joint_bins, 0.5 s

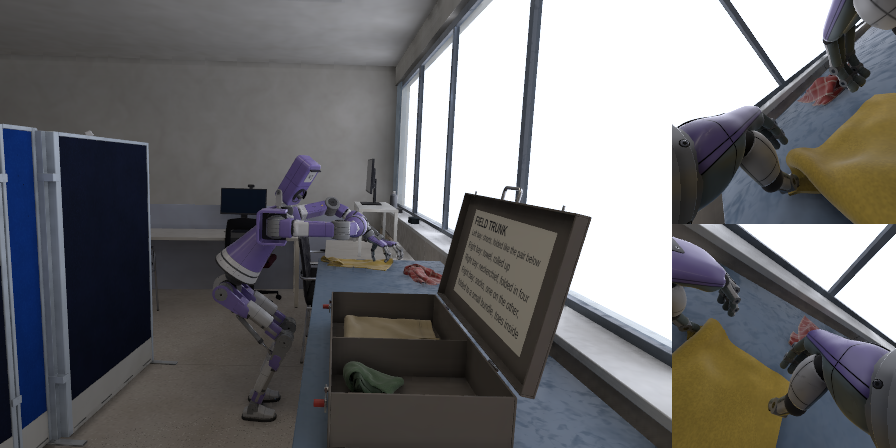R joints 124 6 -90 77 50 -90 90, 634 46 54, 4 -2 -100, 95 -32 4, 49, tips 15 15 124, 21 79 125, 4 79 125, -13 80 122. L joints 143 32 -148 68 52 20 65, 731 179 30, 33 -26 -91, -72 55 -42, 50, tips 14 -15 124, 21 -79 126, 4 -80 125, -12 -80 122. Torso joints 284. Base. Camera 337 -2341 543, 2 99 -12, 100 -2 3

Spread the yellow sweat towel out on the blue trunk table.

122 121 122 112 131 141 125 131 128 128 128 128 128 128 128 128 128 128 128 128 128 128 128 128 128 128 128 136 128 128 128 128 128 128 128 128 128 128 128 128 128 128 128 128
